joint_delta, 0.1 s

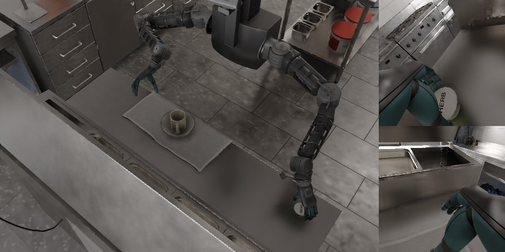R joints 67 61 -64 129 -139 87 -66, 538 -209 1035, 33 36 -87, 74 -67 0, 92, tips 15 -7 124, 22 100 126, 4 100 125, -13 100 122. L joints 86 78 -101 72 59 -56 69, 538 711 897, 1 0 -100, -50 -87 0, 84, tips 14 3 125, 21 -96 125, 4 -96 125, -13 -97 122. Torso joints 318. Camera 1386 809 2436, -46 -40 -79, -63 77 -2

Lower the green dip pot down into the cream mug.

R496554519483522473483501t500500500i500501500m500500500r500500500 L500500500500499500500499t500500500i500500500m500500500r500500500
